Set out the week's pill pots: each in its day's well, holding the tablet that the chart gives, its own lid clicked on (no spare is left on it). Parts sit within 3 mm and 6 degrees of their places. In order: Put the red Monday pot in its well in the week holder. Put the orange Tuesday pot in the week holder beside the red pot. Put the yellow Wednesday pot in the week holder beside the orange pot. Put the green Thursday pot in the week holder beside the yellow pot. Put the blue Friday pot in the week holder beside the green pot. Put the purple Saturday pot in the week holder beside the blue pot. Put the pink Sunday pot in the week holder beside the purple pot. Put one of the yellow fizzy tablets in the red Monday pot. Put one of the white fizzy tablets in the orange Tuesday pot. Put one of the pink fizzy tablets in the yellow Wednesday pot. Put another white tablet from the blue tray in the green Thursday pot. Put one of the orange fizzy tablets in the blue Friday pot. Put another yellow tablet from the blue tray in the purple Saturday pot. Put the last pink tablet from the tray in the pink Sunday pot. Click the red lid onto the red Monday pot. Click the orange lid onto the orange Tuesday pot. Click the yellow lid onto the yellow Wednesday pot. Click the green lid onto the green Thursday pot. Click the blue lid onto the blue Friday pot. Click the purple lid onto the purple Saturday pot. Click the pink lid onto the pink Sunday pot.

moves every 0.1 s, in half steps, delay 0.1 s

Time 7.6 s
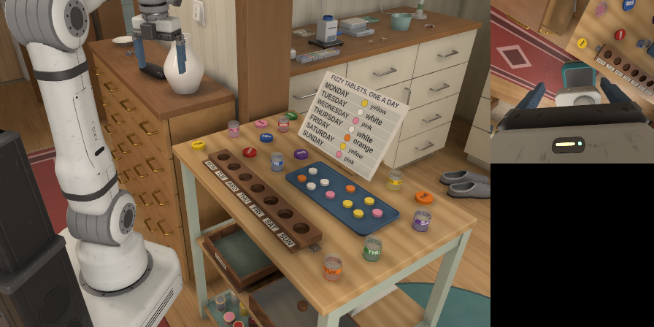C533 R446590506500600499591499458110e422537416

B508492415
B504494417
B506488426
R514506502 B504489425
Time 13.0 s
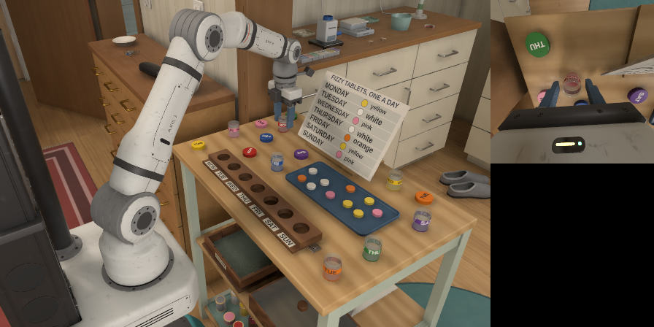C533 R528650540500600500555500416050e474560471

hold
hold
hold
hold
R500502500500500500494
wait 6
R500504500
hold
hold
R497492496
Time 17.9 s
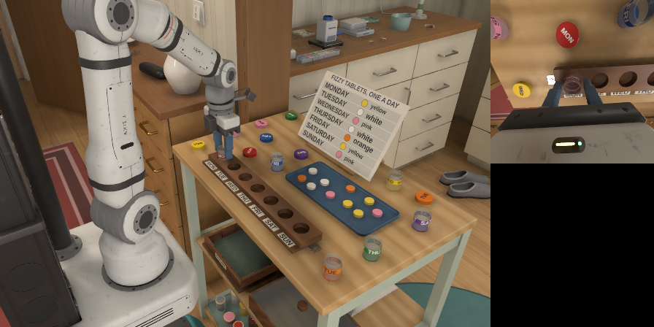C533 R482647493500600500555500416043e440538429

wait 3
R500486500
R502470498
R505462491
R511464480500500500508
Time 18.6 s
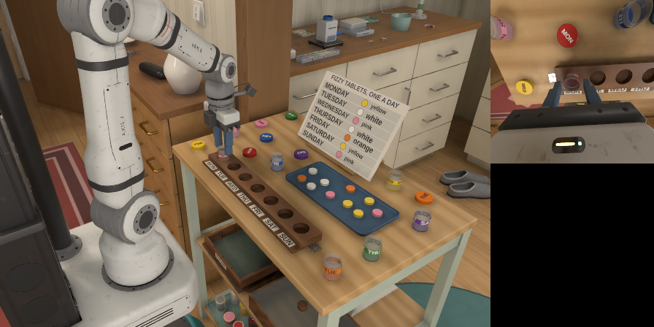C533 R483643493500600500555500416043e439537427

R527466453
R542468427
R550470412
R551476410
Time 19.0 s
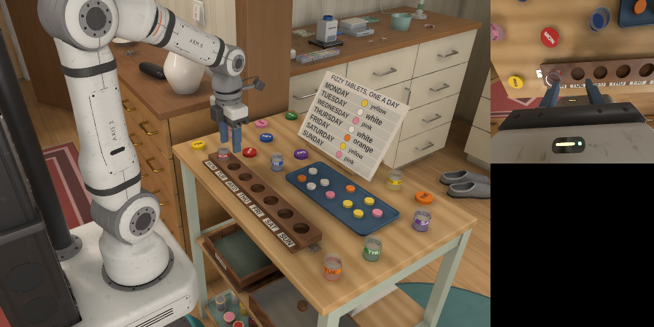C533 R489635481500600500555500416051e434537420

R553482407
R553488405
R555494405
R555502405
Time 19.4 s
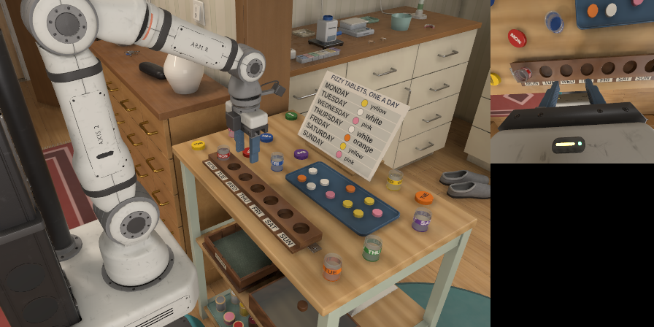C533 R500631462500600501555501416051e427538416

R557508405
R554512403
R554512403
R555512405
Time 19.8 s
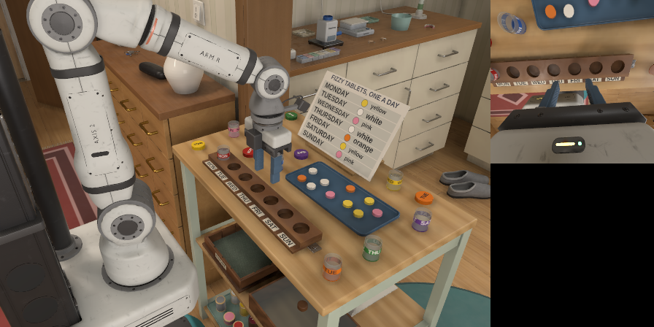C533 R511632441499600501555501416051e428537419

R555512405
R556512403
R556514403
R555514405
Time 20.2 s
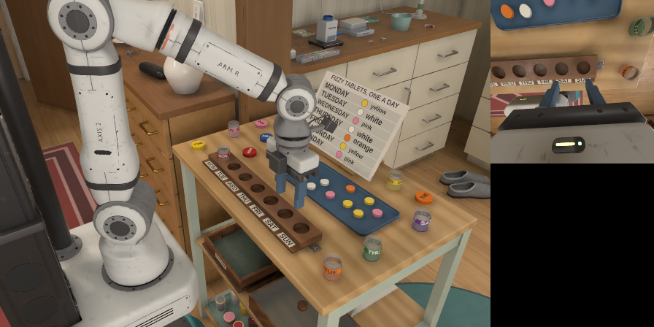C533 R522634421499600501555501416051e437537421

R555516405
R555518405
R553520409496500501500
R547522418
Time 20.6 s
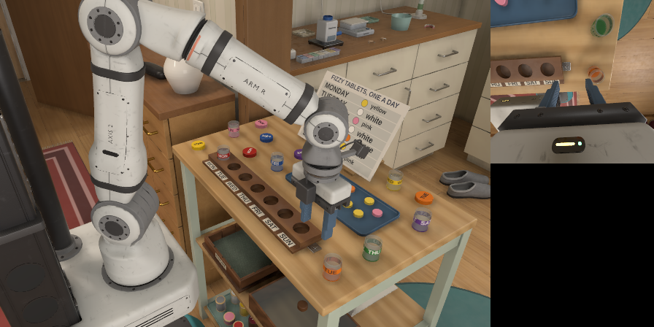C533 R534637401499600501555501416051e450538418

R534522440
R521520465
R510512484
hold
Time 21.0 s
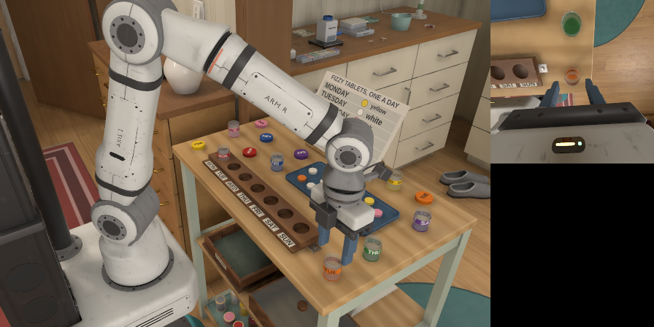C533 R540640390499600500555500416051e460541413

hold
hold
R498516502
R497528505
R498538502
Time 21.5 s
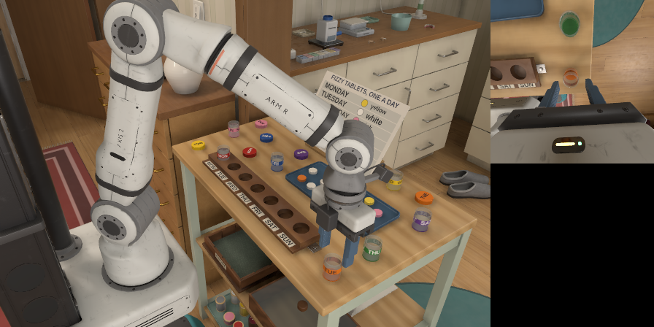C533 R540641390499600499555500416051e461541413

R500538500
R500532500
R500522500
hold
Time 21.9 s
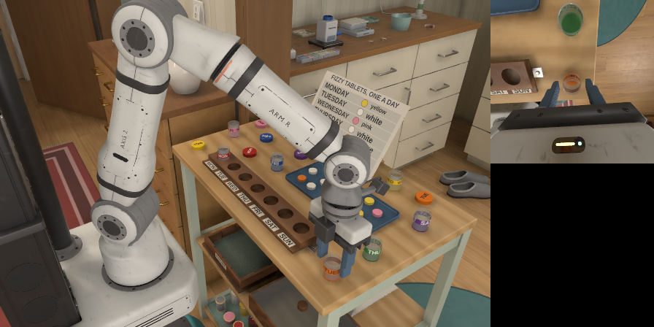C533 R539648391499600500555500416051e464542412

hold
R498502500500500500479
hold
hold
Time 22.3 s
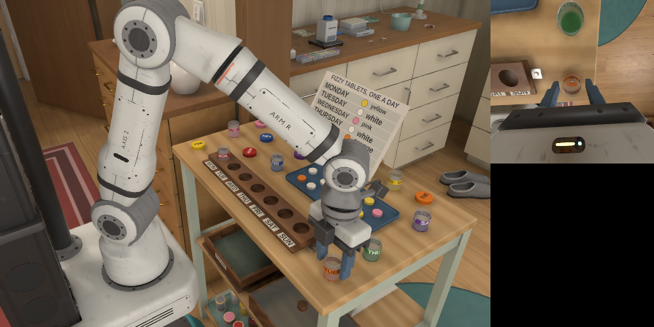C533 R539650391499600499555500416051e464542412

hold
hold
hold
hold
R500502500500500500494
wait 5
R498490502
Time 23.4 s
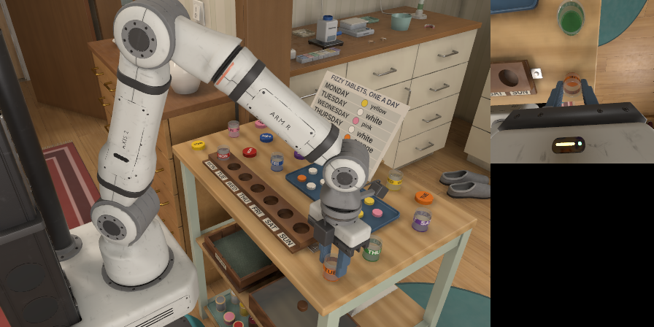C533 R539650391499600499555500416034e464542412

R495478509
R481468533
R468464557
R455462577
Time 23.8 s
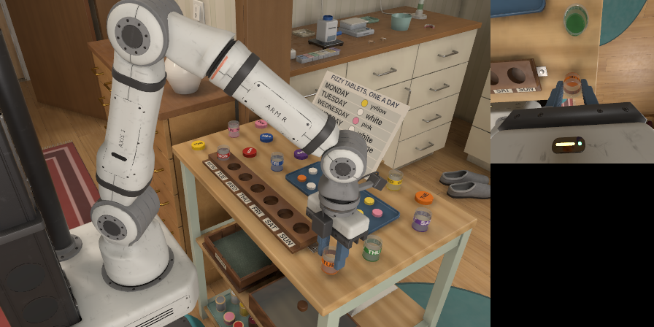C533 R538645394499600499555500416034e460541414

R450464586
R449468590
R449472592
R447478595
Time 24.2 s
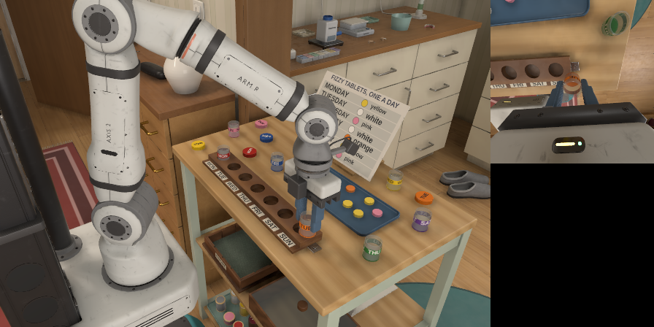C533 R528637411500600499555499416034e445538420

R446482597
R446488597
R446494597
R448498597
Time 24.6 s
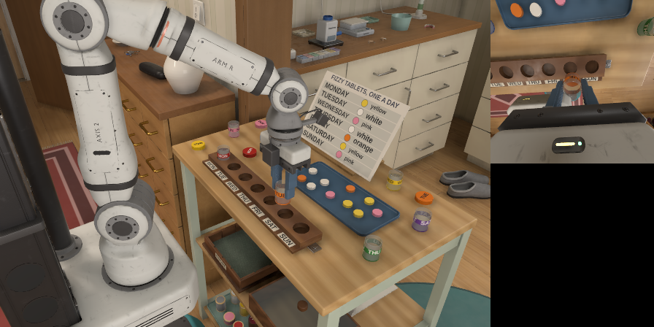C533 R517633432500600498555499416034e433537420

R448500597
R446508597
R446516597
R448522597
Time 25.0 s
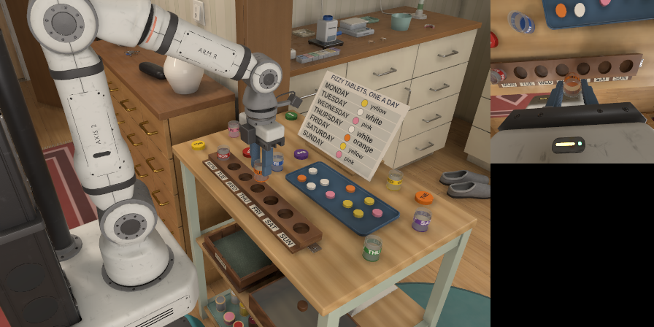C533 R505632452500600498555499416034e428537418

R447526595
R451530590
R455534581
R468532559
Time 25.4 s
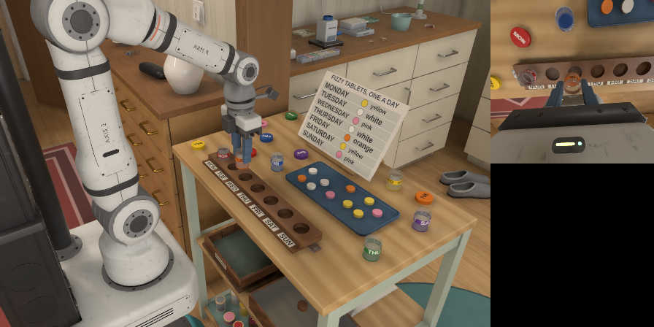C533 R494637472500600498555498416034e432537418

R481526535
R492516515
R499508504502500500500
hold
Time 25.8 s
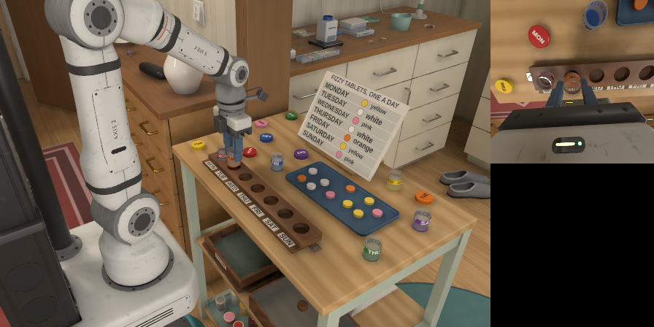C533 R490642480500600499555499416034e436537422

hold
R500508502
R500516502
R500520500
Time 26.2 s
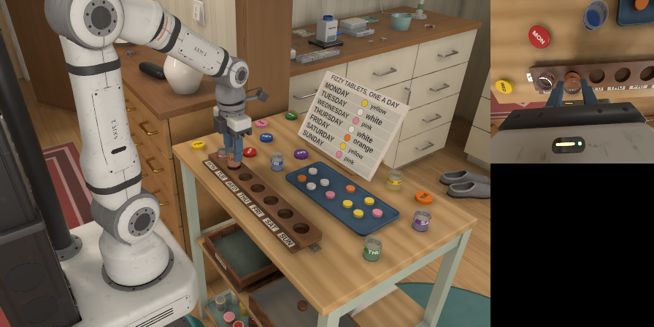C533 R490642481500600499555500416034e436537422

R500520500
R500520500
R500518500
R500512500
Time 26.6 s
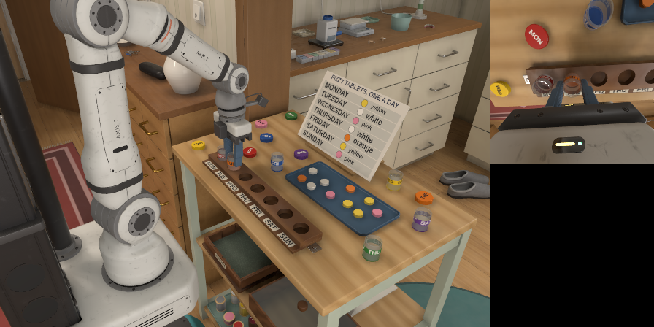C533 R490646481500600499555500416034e437537424

hold
hold
R500502500500500500510
R500502500500500500509
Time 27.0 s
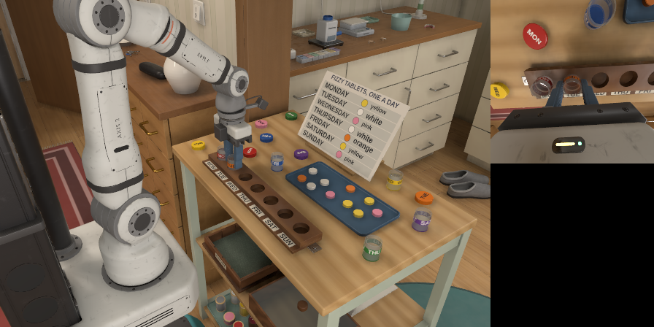C533 R490648481500600499555500416034e438537424

hold
hold
hold
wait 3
R500486500
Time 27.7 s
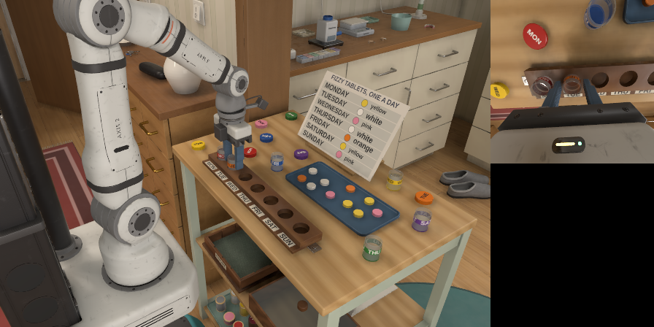C533 R490647481500600499555500416043e438537424

R502470500
R506464497500506500500
R515466494500512500500
R542464486500522500500
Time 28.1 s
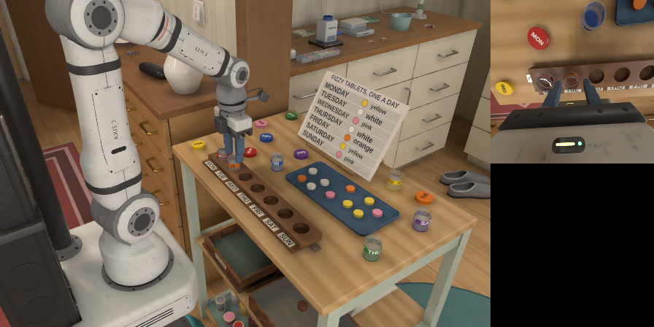C533 R491641480500600499552500415043e436537422

R567464476500530500508
R584466469500536500500
R590468468498538500500
R592472466498538500500
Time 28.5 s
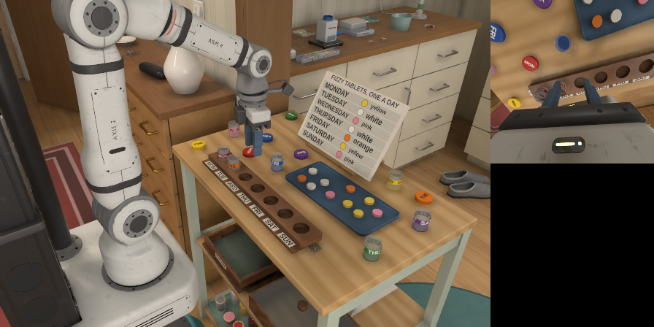C533 R505633475500600500532500405049e437537423

R592478468500536498500
R590482466500536498500
R588488469500538500500
R589496471500538500500
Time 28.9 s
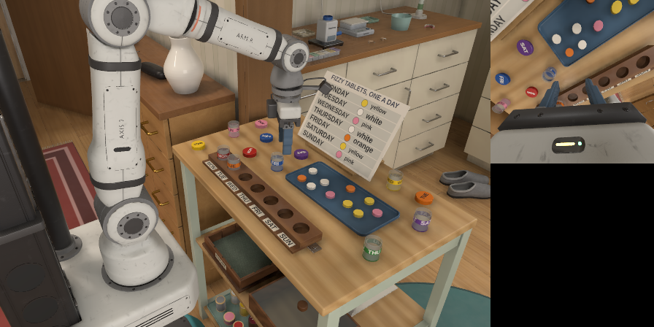C533 R524628468499600500505500400051e446538427

R586500469498538498500
R586504469498536498500
R588506469500536498500
R590506468500538498500
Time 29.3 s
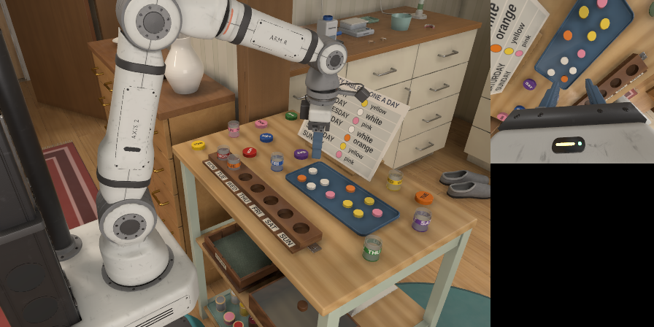C533 R543628461499600499477499403051e459541430

R592504468500538498500
R597506470500536500500
R597506470500536500500
R595508476500538498500
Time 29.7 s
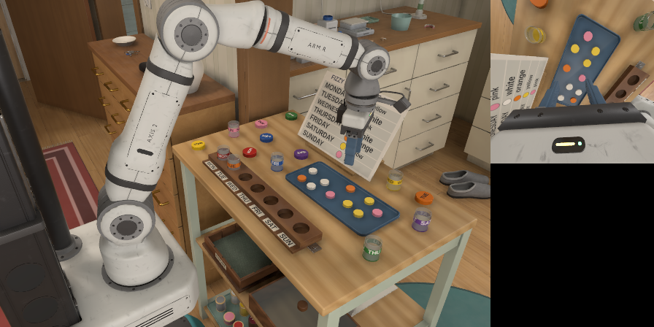C533 R563628454499600500451499413051e474546432

R593510484500538498500
R590518497500536498500
R583526514500536498500
R564538535500534498500
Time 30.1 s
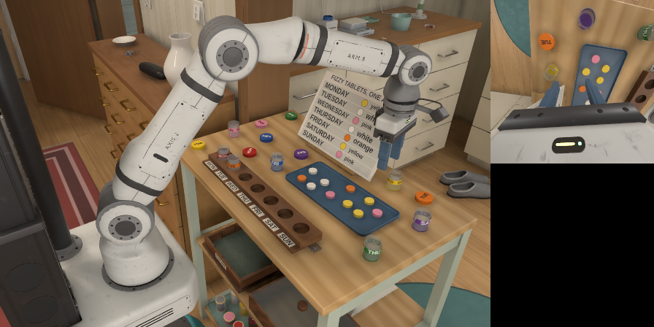C533 R583631452499600500429499430051e491556433

R546548552500530500500
R527544545500520500500
R510532527500512498500
R501516508
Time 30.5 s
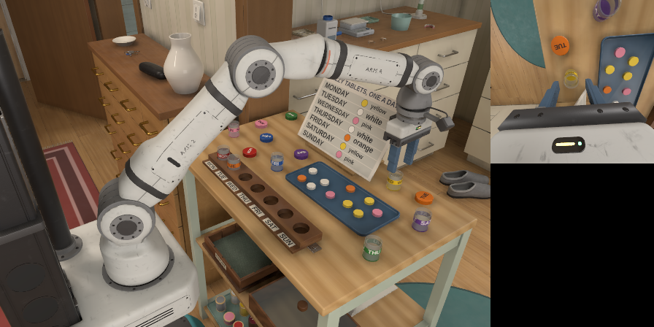C533 R592639461499600499417499444051e503566438

R498506502
hold
hold
hold
hold
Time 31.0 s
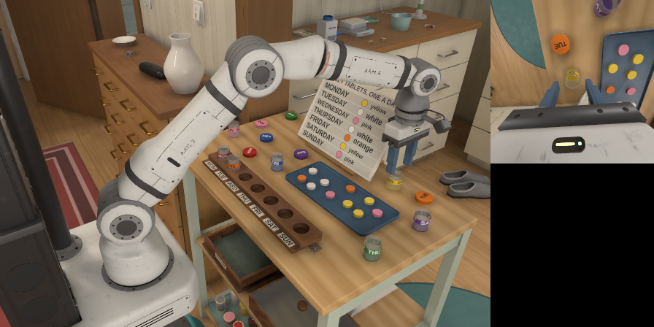C533 R592640461500600499416499445051e503567439

R500504500504500501500
R498504502507500505500
R498506502509500507500
R498506502511500508500
R496508501513500508500
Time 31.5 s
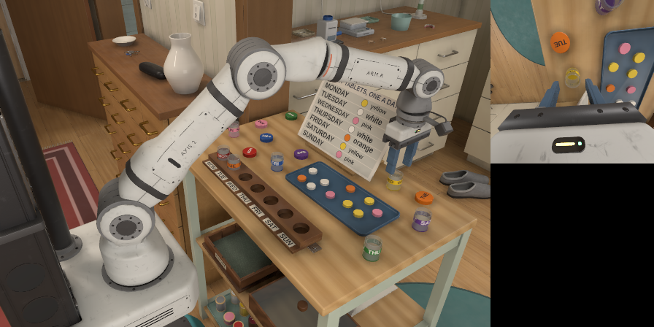C533 R592641462497600504416500445051e504567438

R496512503513500508500
R497516505511500506500
R498522502507500505500
R498528500
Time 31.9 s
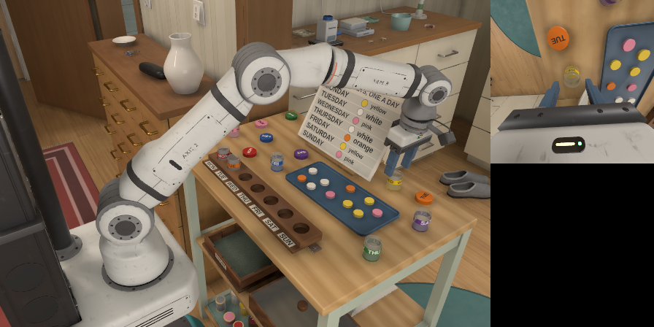C533 R591643462491599513416500446051e506569436

R500532500
R500526500
R500518498
hold
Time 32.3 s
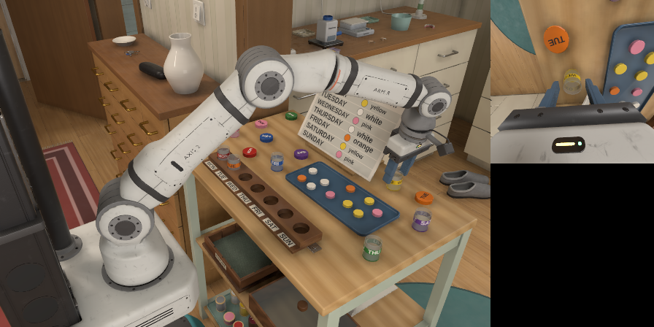C533 R591648462490599514416499445051e508571436

hold
R500502500500500500479
hold
hold
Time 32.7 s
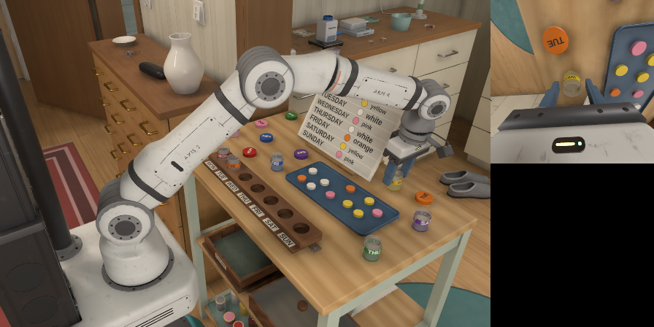C533 R591649462490599514416499445048e508571436

hold
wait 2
R498500500500500500494
hold
hold
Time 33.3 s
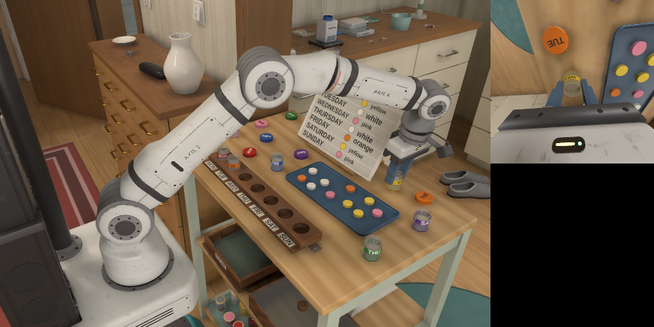C533 R591649462490599514416499445034e508571436

hold
hold
R500502500
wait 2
R500488498500498500500
R495470493500494500500
R480452475500484500500
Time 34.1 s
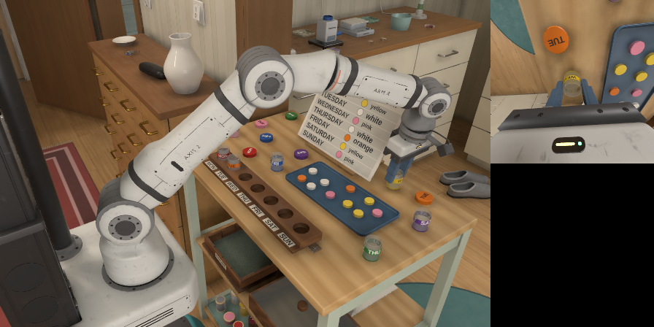C533 R591647462490599514417499445034e508571436

R461442457500472500500
R440448460500466500500
R423462473500464500500
R411476489500464502500
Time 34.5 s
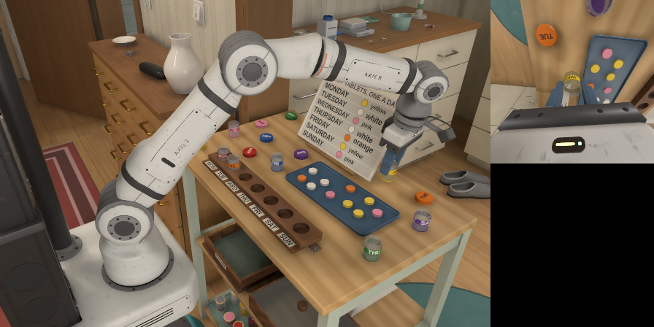C533 R581636455488599512430500429034e500563432

R405482502500464502500
R402488510498462502500
R401492515498462500500
R405494516500464500500
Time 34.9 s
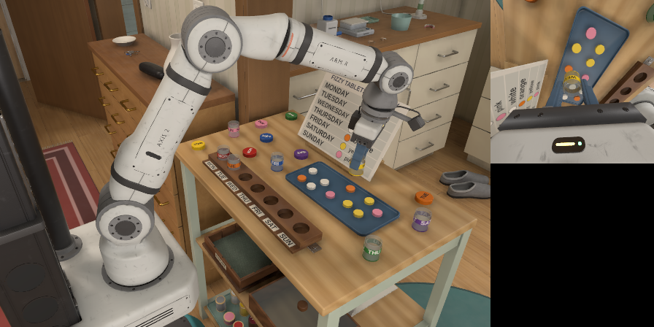C533 R561632456485599508452499412034e484551431

R408492518500464502500
R412494517500464502500
R411498515500462502500
R409504515500462502500
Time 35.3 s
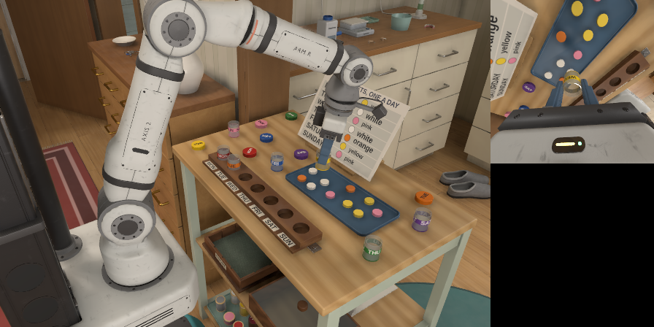C533 R542630459483599504477500403034e469544431

R408510518500464500500
R406516518500464500500
R404518518500464500500
R404524520500464502500
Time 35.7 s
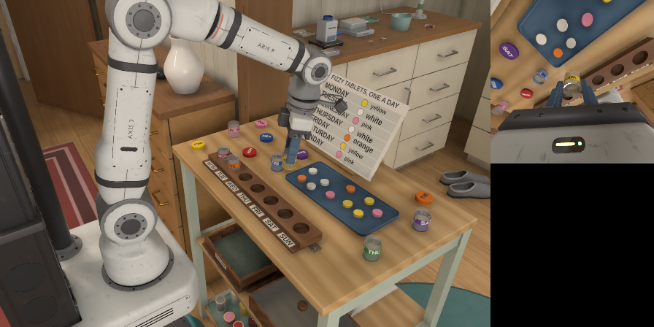C533 R522633463483599499505500400034e455540429

R404528520500464502500
R414530517500466502500
R425530513500468500500
R451526509500476500500
